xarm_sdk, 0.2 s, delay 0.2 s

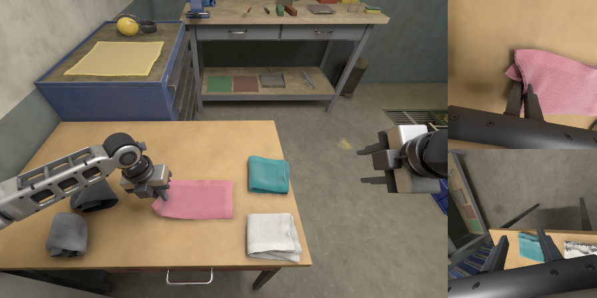R 376 -311 997, 50 0 -87, -87 -1 -50, 50. L 393 179 825, 0 -17 -99, 2 -99 17, 8. Base. Head 0 49. Camera 118 0 1348, 66 0 -75, 0 -100 0
right.set_servo_cartesian([375.6, -311.4, 997.0, -150.0, -0.4, -89.3])
right.set_gripper_position(387)
left.set_servo_cartesian([392.7, 178.7, 824.9, 170.4, 0.1, 1.3])
left.set_gripper_position(60)
base.move(0.0, 0.0, 0.0)
head.move(0.0, 48.8)

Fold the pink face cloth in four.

right.set_servo_cartesian([375.8, -311.6, 997.0, -150.0, -0.4, -89.3])
left.set_servo_cartesian([391.8, 159.6, 856.9, 177.0, -0.1, 1.1])
left.set_gripper_position(41)
head.move(-0.2, 48.9)
